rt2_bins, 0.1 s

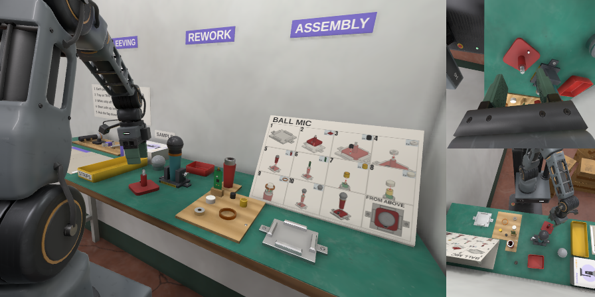R 440 156 112, 6 -11 -99, 93 37 1, 54. Base. Camera -63 -305 319, 92 31 -25, 34 -94 7

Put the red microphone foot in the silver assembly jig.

0 129 125 121 128 128 128 141 128 128 128
